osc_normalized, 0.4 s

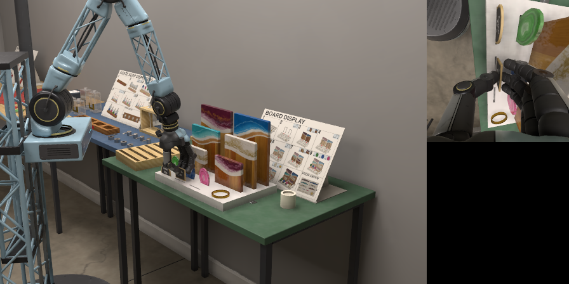R 532 -19 82, 16 11 -98, 81 55 19, 0, tips 0 -8 175, 30 20 178, 0 14 177, -30 20 178. Base. Camera 459 -2060 812, 10 95 -29, 99 -10 0

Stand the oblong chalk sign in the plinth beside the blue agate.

[-0.004, -0.007, -0.040, 0.000, 0.000, 0.000, 1.00, 0.000, 0.000, 0.000, 0.000, 0.000, 0.000, 0.000, 0.000, 0.000, 0.000, 0.000, 0.000, 0.000, 0.000, 0.000]
